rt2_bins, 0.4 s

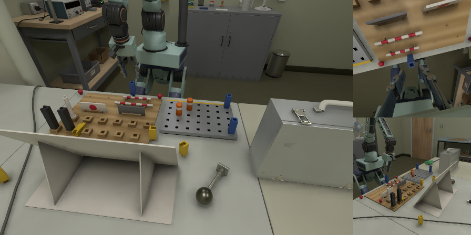R 318 -19 141, -29 -6 -95, 18 -98 0, 47. Base. Camera 1054 395 533, -76 -18 -63, -26 97 3

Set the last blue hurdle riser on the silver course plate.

0 129 127 124 128 128 128 168 128 128 128
